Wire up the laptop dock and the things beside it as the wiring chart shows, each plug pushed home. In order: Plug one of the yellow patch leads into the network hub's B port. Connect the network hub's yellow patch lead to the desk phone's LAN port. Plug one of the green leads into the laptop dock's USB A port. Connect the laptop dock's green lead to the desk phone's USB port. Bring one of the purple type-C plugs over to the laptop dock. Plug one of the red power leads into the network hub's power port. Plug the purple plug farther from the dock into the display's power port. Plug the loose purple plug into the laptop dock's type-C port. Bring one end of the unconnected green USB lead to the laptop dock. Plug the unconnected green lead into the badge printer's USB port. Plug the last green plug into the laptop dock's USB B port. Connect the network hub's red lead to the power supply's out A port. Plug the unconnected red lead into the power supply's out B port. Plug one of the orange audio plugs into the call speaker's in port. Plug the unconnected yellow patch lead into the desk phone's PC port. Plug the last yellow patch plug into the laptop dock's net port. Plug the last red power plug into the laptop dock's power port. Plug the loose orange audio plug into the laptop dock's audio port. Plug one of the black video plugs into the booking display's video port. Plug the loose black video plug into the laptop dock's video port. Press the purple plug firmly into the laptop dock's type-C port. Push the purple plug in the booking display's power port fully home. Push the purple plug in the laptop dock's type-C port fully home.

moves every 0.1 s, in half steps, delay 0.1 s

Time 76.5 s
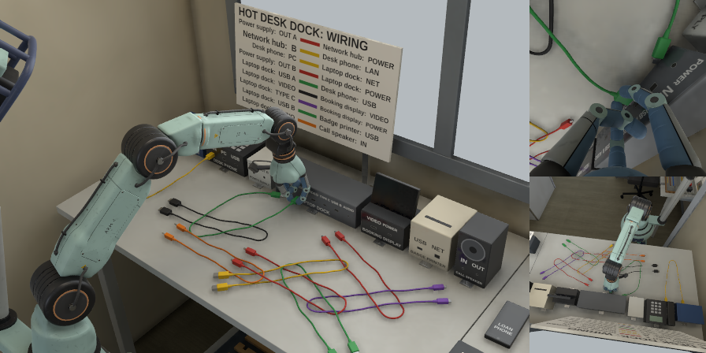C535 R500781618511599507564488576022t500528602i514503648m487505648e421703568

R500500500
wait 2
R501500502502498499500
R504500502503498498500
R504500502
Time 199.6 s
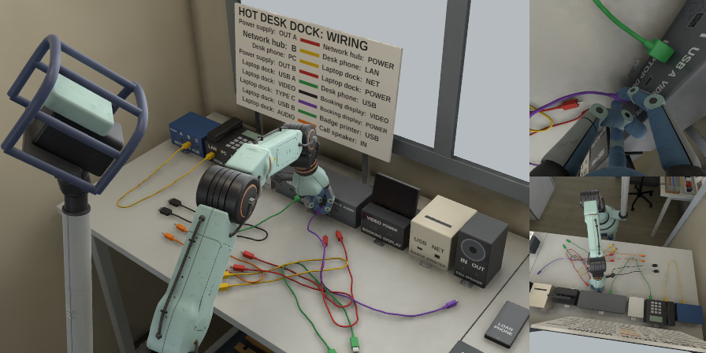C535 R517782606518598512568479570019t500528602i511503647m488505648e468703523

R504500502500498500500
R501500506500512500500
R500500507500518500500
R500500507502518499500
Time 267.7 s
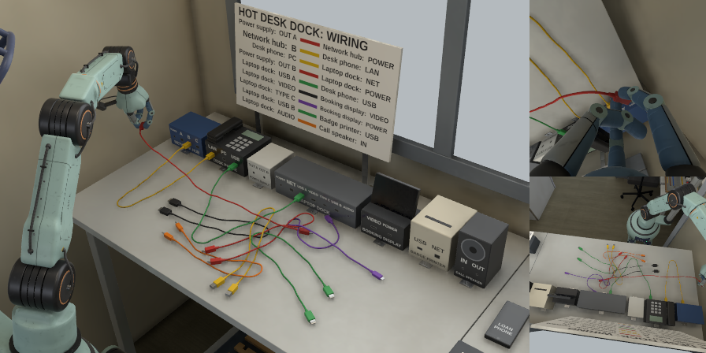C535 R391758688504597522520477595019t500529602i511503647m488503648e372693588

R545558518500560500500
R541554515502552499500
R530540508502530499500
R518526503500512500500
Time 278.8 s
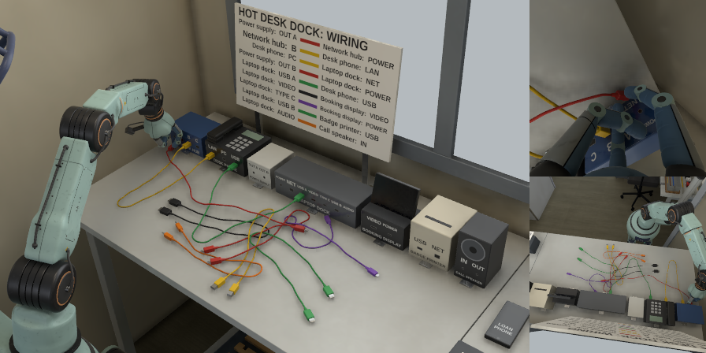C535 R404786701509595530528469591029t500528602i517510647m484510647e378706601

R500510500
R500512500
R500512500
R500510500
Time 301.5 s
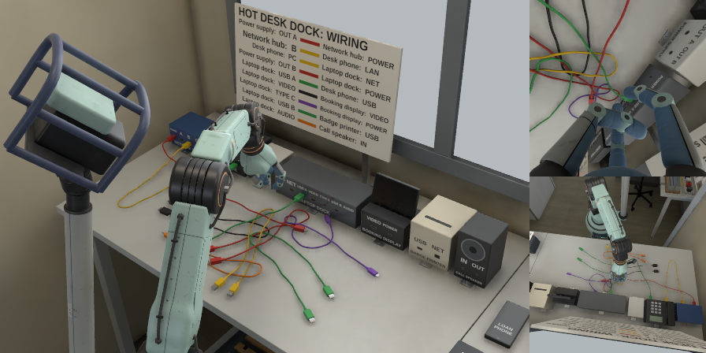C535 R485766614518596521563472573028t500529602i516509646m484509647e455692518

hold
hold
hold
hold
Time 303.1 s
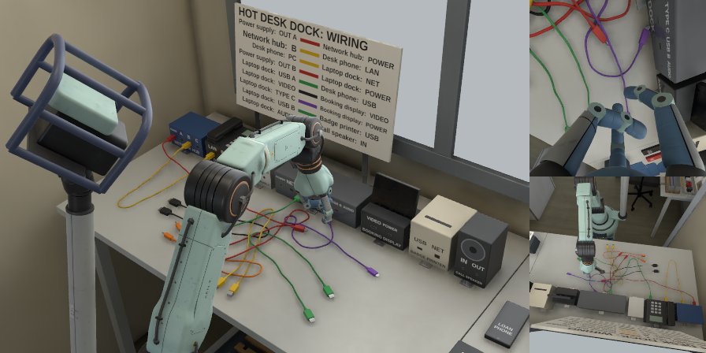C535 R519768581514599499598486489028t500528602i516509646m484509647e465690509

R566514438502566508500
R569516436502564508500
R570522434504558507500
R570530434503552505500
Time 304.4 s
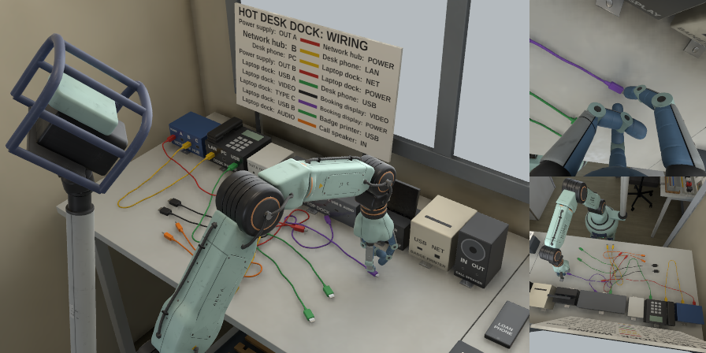C535 R547782554502600497565497424028t500529602i516509646m484509647e480695505

hold
R498504504500502500500
R497506506
R495508507502502499500
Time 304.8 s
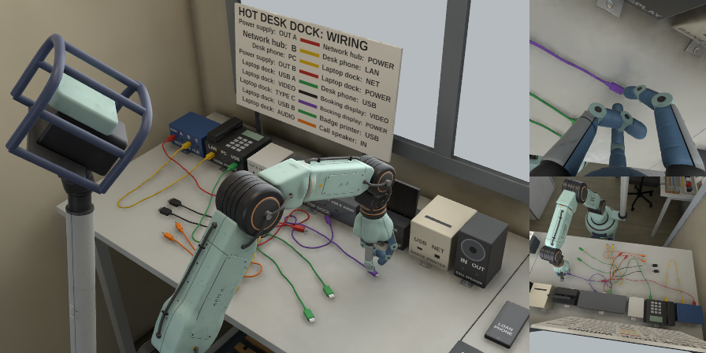C535 R547783554502600497565497424028t500528602i516509646m484509647e480695505

R494508506
R494508506500502500500
R497506506
R497506506500502500500
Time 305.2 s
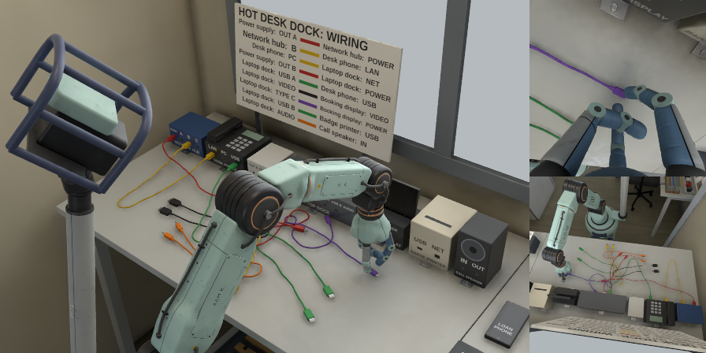C535 R545785556502600497564497423028t500528602i516509646m484509647e480695506

R494508506
R494508506
R495508507500502500500
R498510504
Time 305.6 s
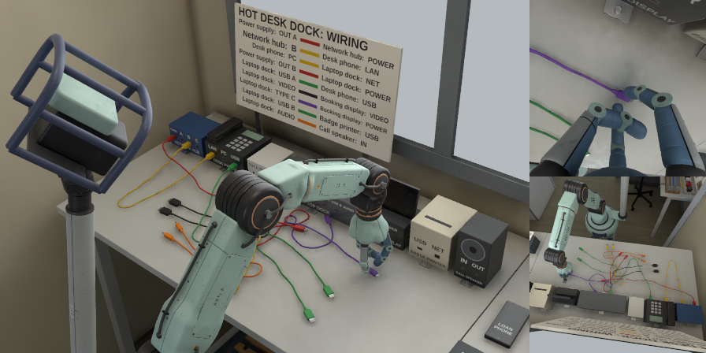C535 R544786557502600497563497422028t500529602i516509646m484509647e479696506

R498510501
R500510500
R500510500
R500512500
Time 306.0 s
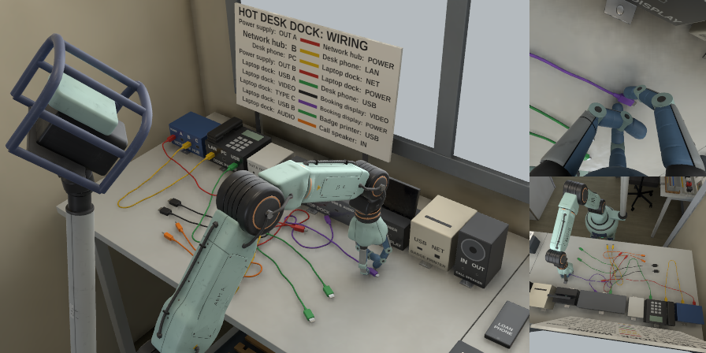C535 R544788557502600497562497422028t500528602i516509646m484509647e480696507

R500512500
R500500500
Ri500501501m500501501
Rm499502501
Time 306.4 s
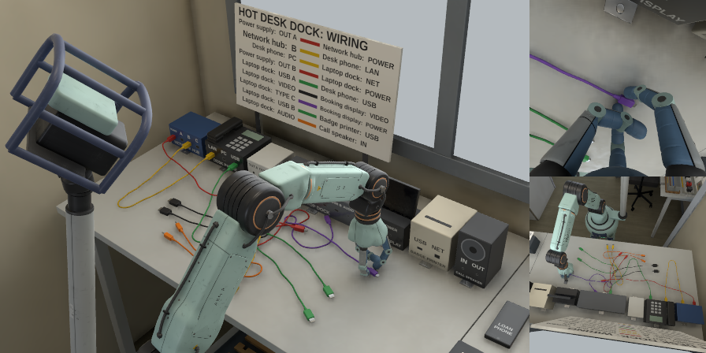C535 R544789557502600497562496422028t500529602i517509646m484509646e480696507

Rm500501501
hold
Rm499501501
hold
Ri500500499
R500500500m498501500
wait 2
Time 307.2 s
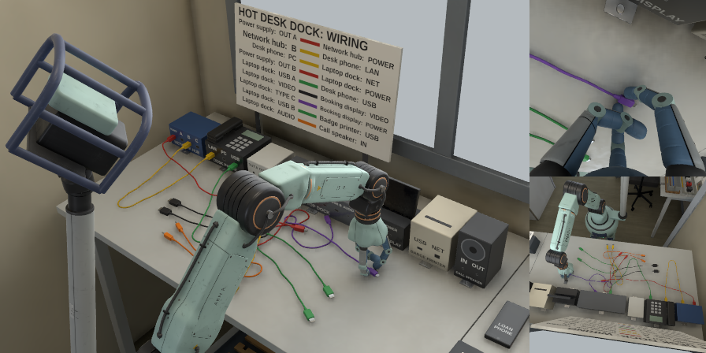C535 R544789557502600497562497422029t500529602i516510646m483510647e480696507

Ri500500501m500499500
hold
Rm501499500
Ri492495500m509495500
hold
Ri488493498m510495499
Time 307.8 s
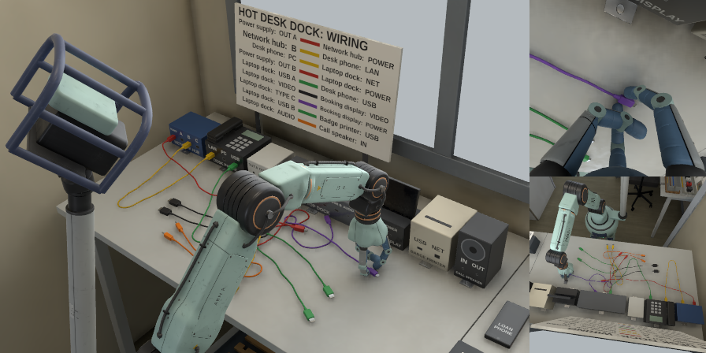C535 R544789557502600497562497422026t500529602i515509647m485509647e480696507

Ri486492496m512495497
Ri483493494m515494495
Ri481494492m518494493
Ri479496489m521495490
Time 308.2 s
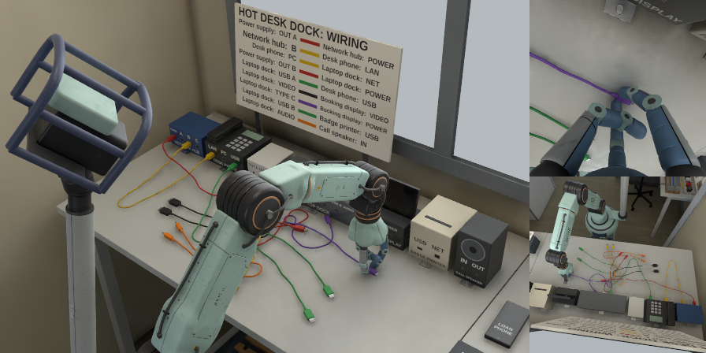C535 R544788557502600497562496422019t500528602i511503649m488504649e480696507

Ri480501489m523497488
Ri481505491m522500489
Ri481509491m522503489
hold
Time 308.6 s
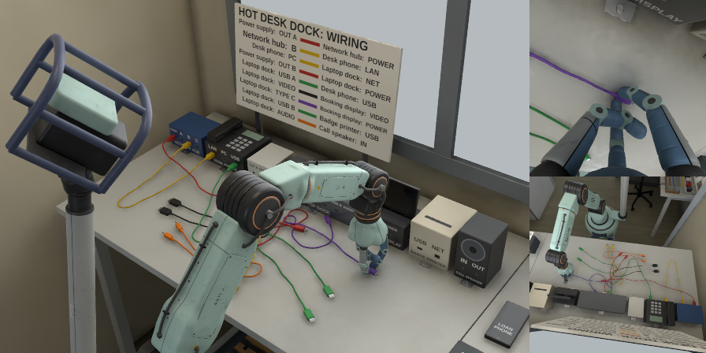C535 R544788557502600497562496422019t500528602i512504648m489504649e480696507

hold
hold
hold
hold
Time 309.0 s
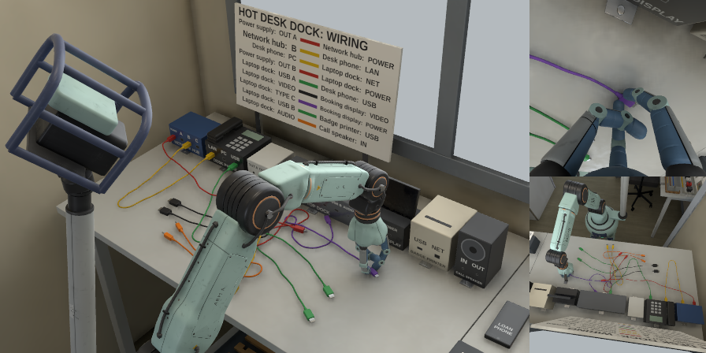C535 R544788557502600497562497422023t500529602i512511649m489508648e480696507

R500500500
R500494500
R500488500
R497484499
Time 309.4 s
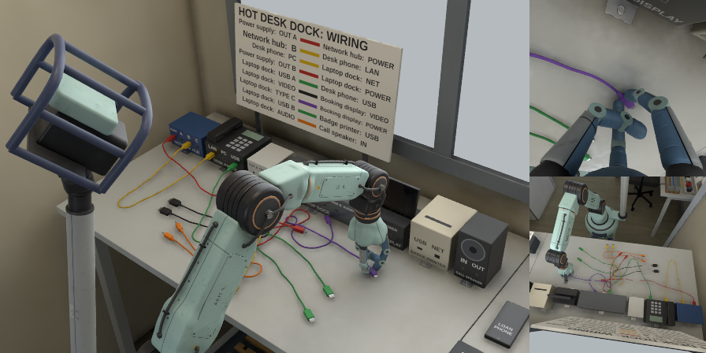C535 R544788557502600497562497422024t500529602i512514649m490508648e480696507

R492480498
R484480496500498500500
R473484493500490500500
R465488492500480500500
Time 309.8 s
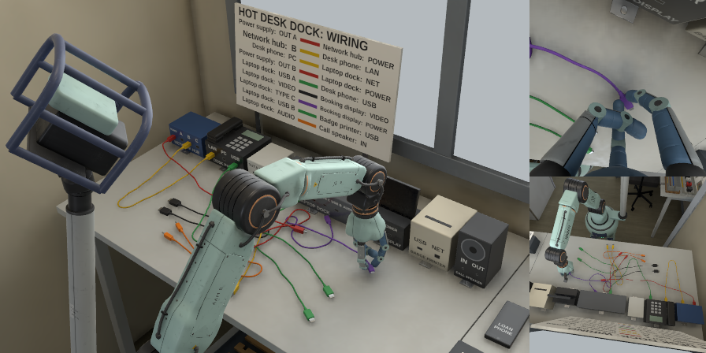C535 R542784557502600498563497422024t500528602i512516649m490507648e478694505

R463490492498462501500
R458494492498446501500
R457498493500436500500
R458498492500430500500
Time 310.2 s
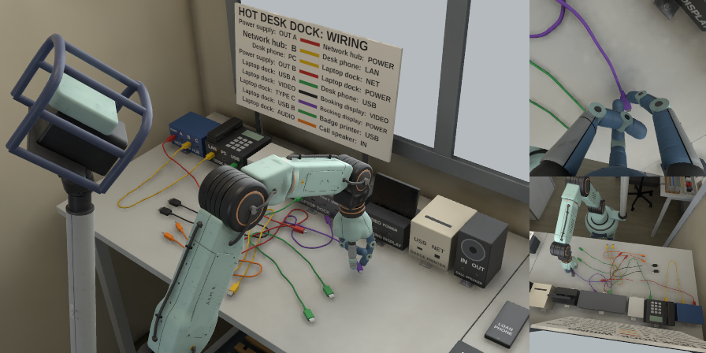C535 R534782555503600498582496443023t500529602i509519648m492505647e472689502

R458500495498426501500m492500503
R458502495498426501500
R457502497500432500500
R472500500501460502500
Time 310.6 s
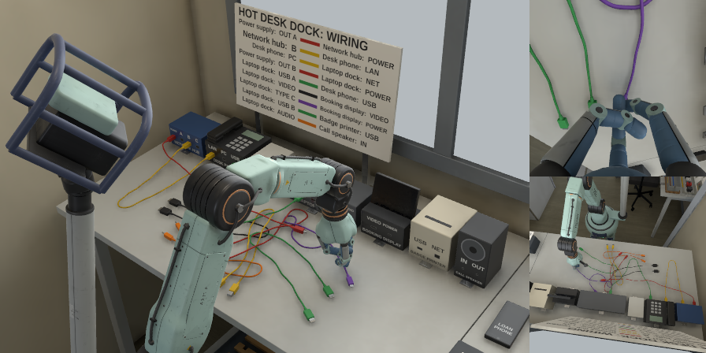C535 R524782554504600499600496494015t500528602i496516642m499500642e466685498

Rm497504502
R500502500498498501500
hold
hold
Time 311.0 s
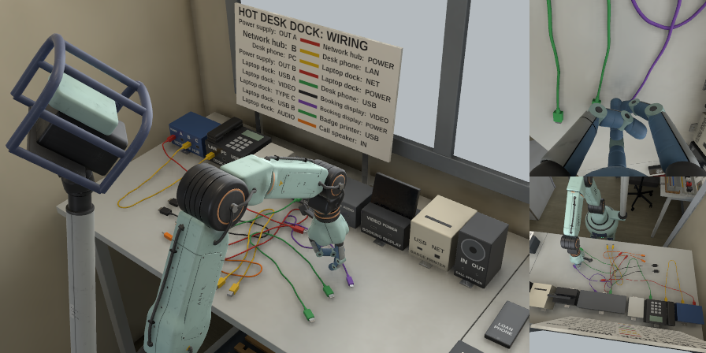C535 R521782554503600500599497513020t500529602i494515641m491502646e464684497

Ri520494505m489510500
Ri522494504
Ri521498504m490508501
Ri513503502
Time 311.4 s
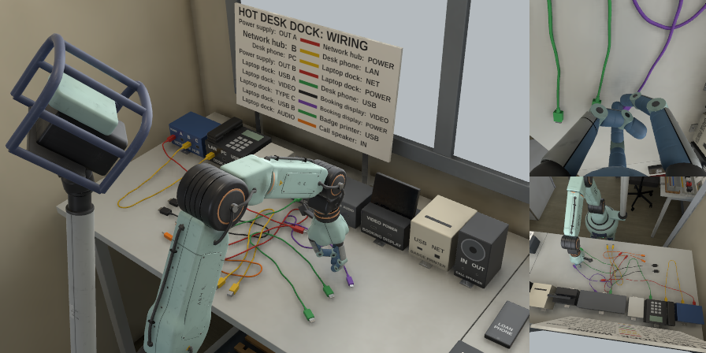C535 R521782554503600500599497513023t500528602i508510645m484509646e464684497

hold
hold
hold
hold
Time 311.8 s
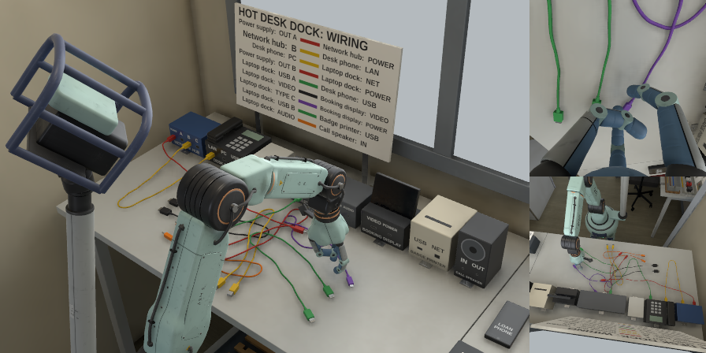C535 R521782554503600500599497513035t500529602i521512647m479512647e464684497

hold
R503492498500510500500
R509484495500522500500
R514482492500544500500
R517482490500564500500
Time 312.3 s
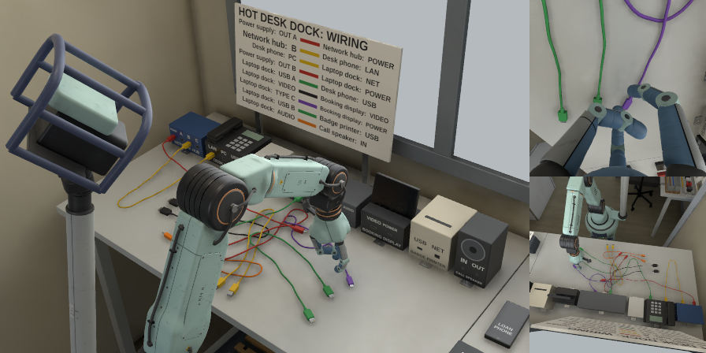C535 R522780553503600500600497500035t500529602i521513647m479512647e464684496

R519486489500574500500
R517490490500576500500
R519494489502576499500
R519498489500578500500
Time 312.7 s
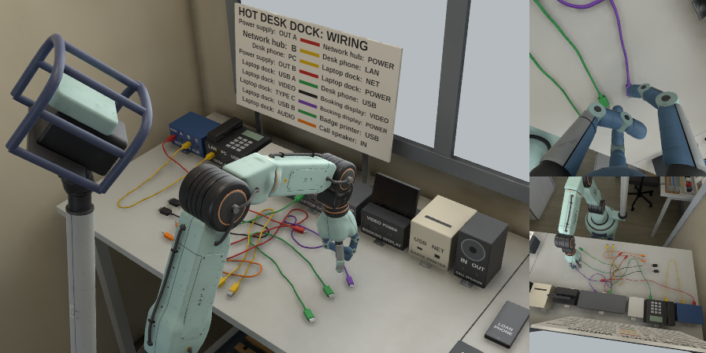C535 R526777551503600498585497447035t500528602i521513647m479512647e465684496

R519502489500578500500
R521506488500578500500
R519512489500568500500
R516518491500558500500
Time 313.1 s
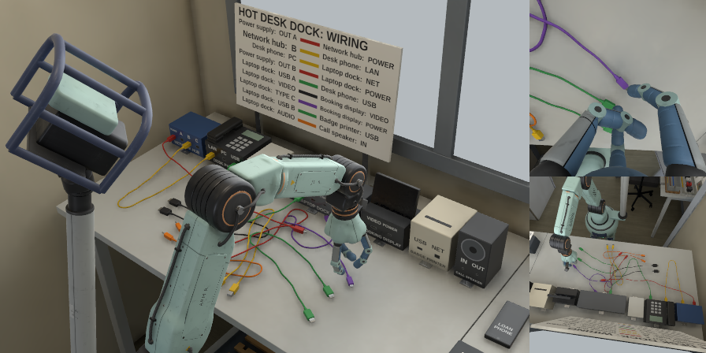C535 R530778548501600497540497409035t500529602i521513647m479512647e467685497

R510520494500536500500
R505518497499516498500
R502510499501506497500
hold
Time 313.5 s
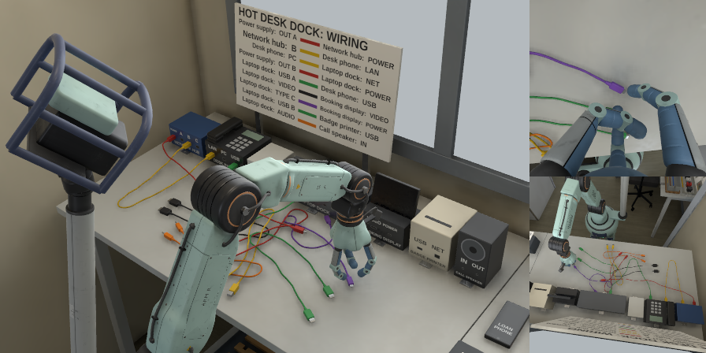C535 R532782547501600496518496402035t500528602i521513647m479512647e470687498

hold
hold
Ri495497500m504498500
hold
hold
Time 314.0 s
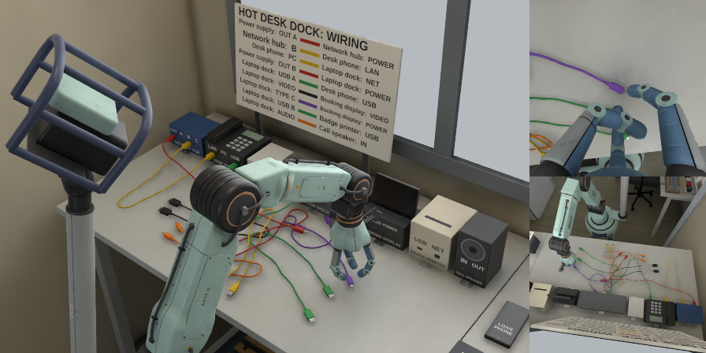C535 R532782547501600497518497402034t500529602i520512647m480512647e469686498

hold
hold
hold
hold
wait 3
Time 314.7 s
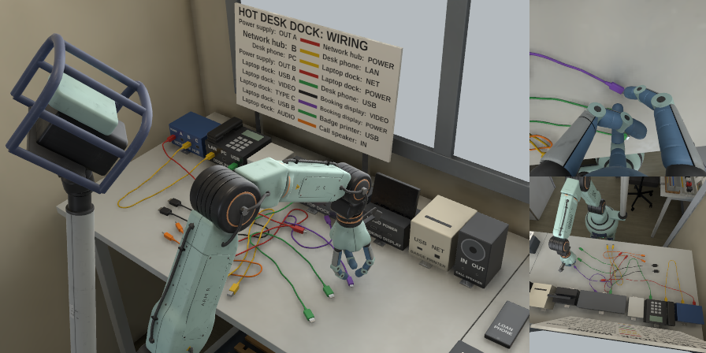C535 R532782547501600497518497402029t500529602i516510647m483510647e469686498

R500502500
R499504503
R499506505
R500508507501500502500
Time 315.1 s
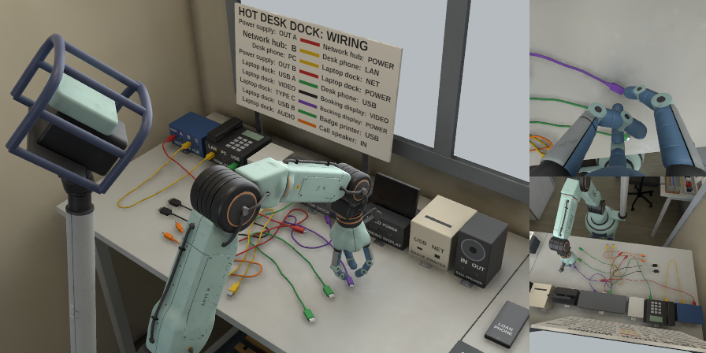C535 R532783547501600497518497402029t500528602i516510647m483510647e469687498

R500510507501502502500
R499510505
R499508505
R499508505
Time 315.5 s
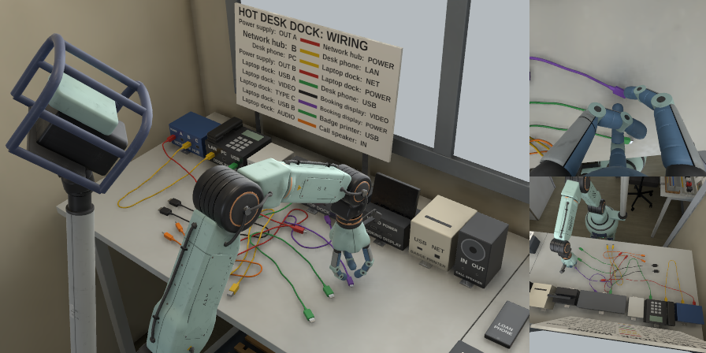C535 R532785549500600497517497401028t500528602i516510647m483510647e470687499

R500508507
R500508507
R500506504503502501500
R499508503
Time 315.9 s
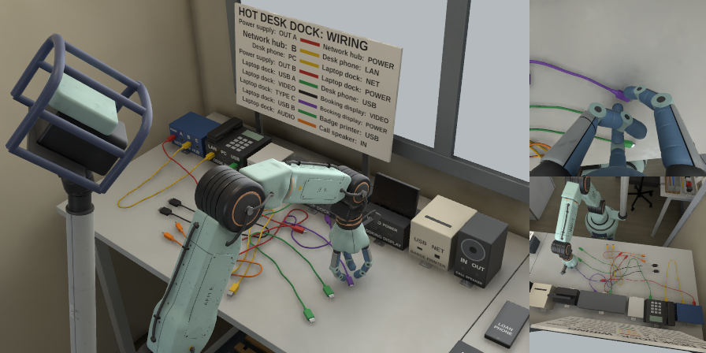C535 R532786550500600498517498401029t500529602i516510647m483510647e471688500

R500510500500500500500
R500512500
R500512500
R500510500
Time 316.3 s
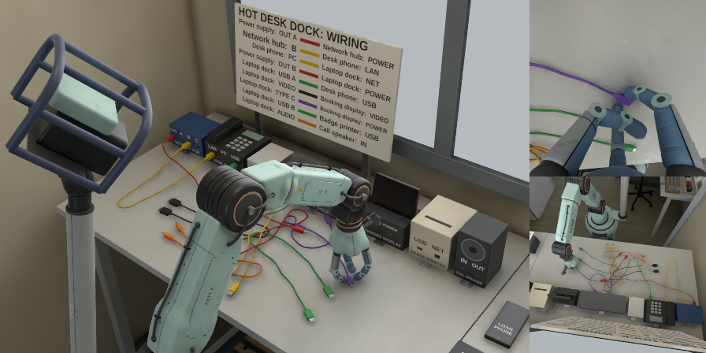C535 R532788550500600498516498401028t500528602i516510647m483510647e472689501

R500510500
R500500500
Ri501500500m501500500
hold
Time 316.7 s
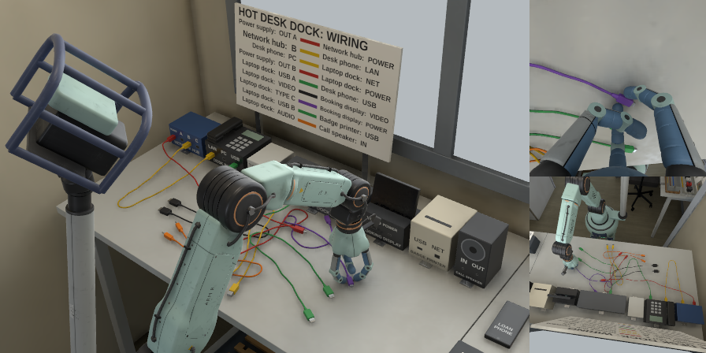C535 R532789550500600498516498401028t500529602i516509647m483510647e472689501

hold
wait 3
Ri499500500m499500500
hold
Rm499500500
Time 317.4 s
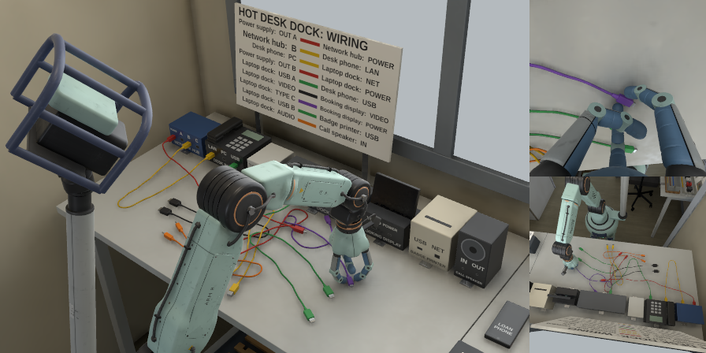C535 R532789550500600498516498401028t500529602i517509647m483509647e472689501

Rm501500500
Rm501500500
Ri495497500m505497500
hold
Rm505497500
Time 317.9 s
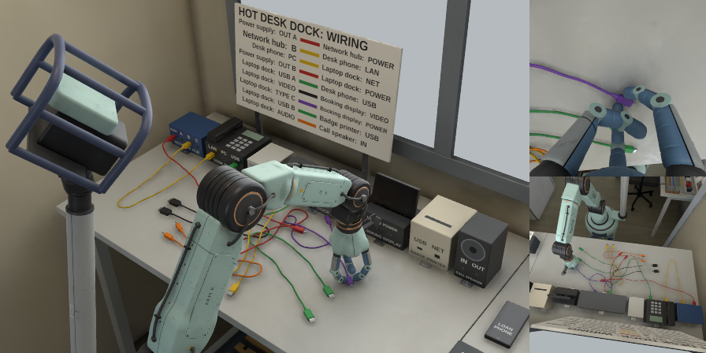C535 R532789550500600498516498401025t500528602i514508647m486508647e472689501

Ri496498499m506497499
Ri495498499m507497499
Ri493498498m508497498
Ri492498497m508498497
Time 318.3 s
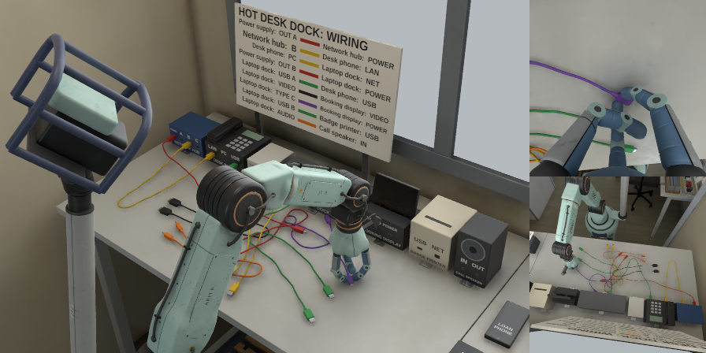C535 R532789550500600498516498401022t500528602i513506648m488506648e472689501

Ri491499496m507499496
Ri490500495m507500494
Ri489500494m506502494
Ri489501494m507502494
hold
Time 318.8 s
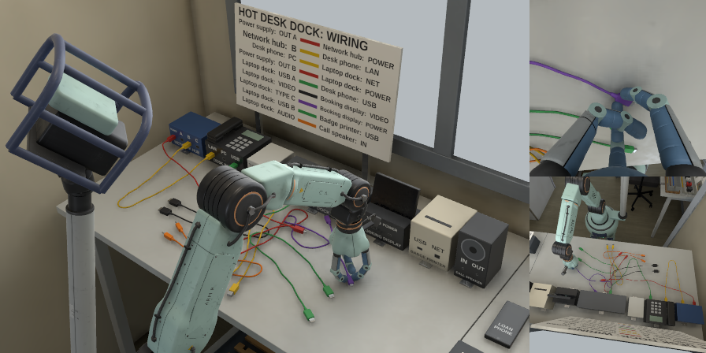C535 R532789550500600498516498401021t500528602i512506646m487507646e472689501

hold
hold
R501502502
hold
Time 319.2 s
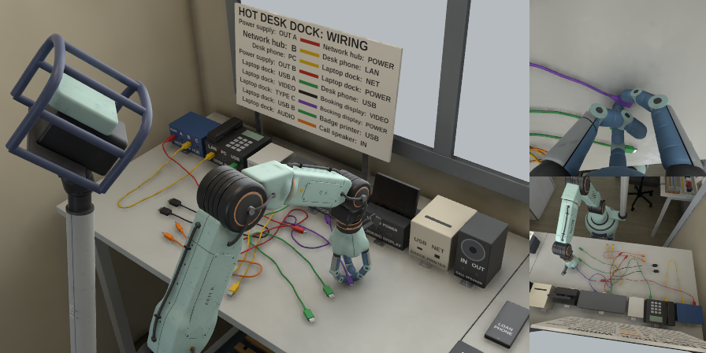C535 R532789550500600498516498401022t500528602i510508645m486508645e472689501

R500504500
hold
hold
R498502501i503499503m506496502
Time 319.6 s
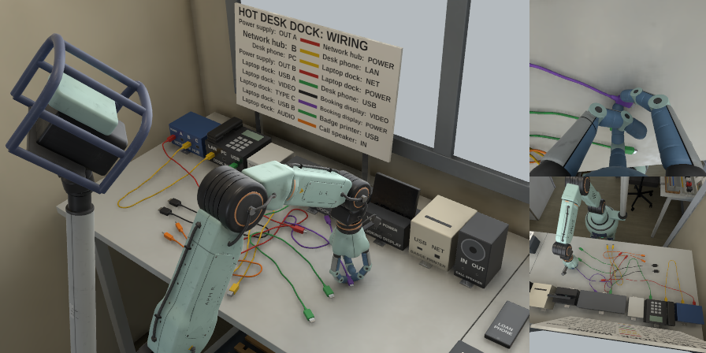C535 R532789550500600498516498401022t500529602i510507645m486509645e472689501

Ri505498504m511493500
R500504500i504497504m511493500
Ri502499503m511493499
Ri500500502m509496498
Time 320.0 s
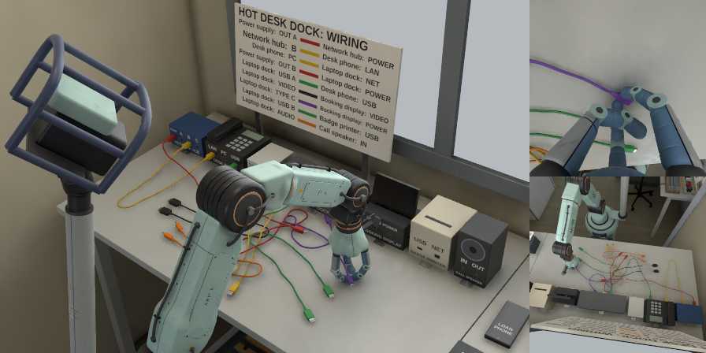C535 R531789550500600498516498401021t500528602i514505648m489505648e472689501

Ri497503500m507499496
Ri494505498m503503496
R501508502i492506496m498508498
Ri492507495m496510498
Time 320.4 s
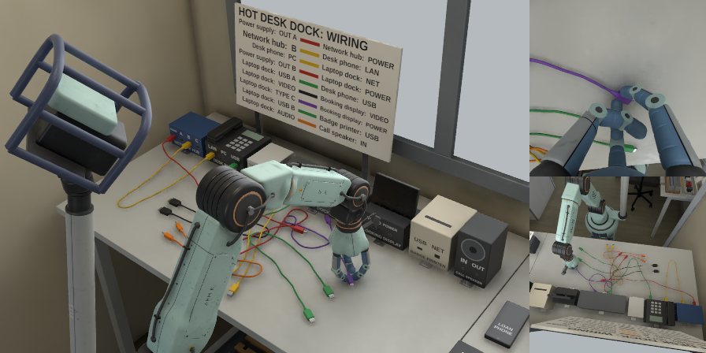C535 R532789550500600498516498401021t500529602i514505648m489505648e472689501

R500502500i491507494m498508497
R500498500i492502494m501505497
R500494500i495496497m507498498
R499492498i499490501m512490499
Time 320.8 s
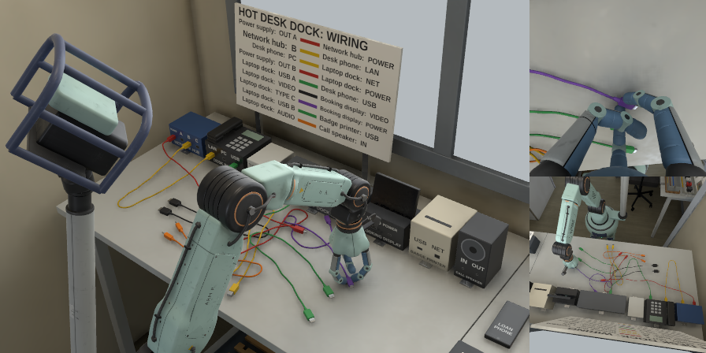C535 R532789551500600498516498401028t500529602i508513643m483514646e472689501

R500492500i501484502
R500492500i499483500
R500492500
R500494500
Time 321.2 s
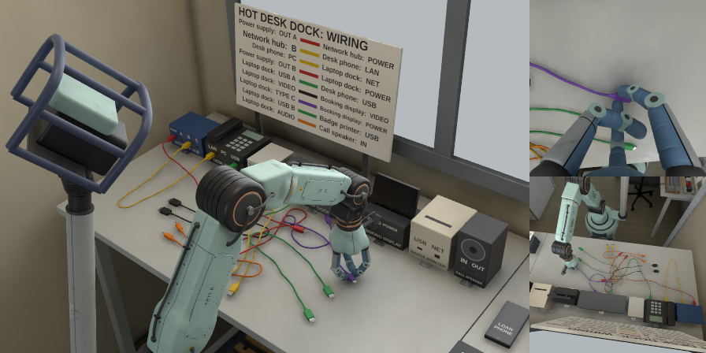C535 R532787550500600498516498401020t500528602i514498647m489506647e471688501

Ri500513501
Ri502514502
hold
hold
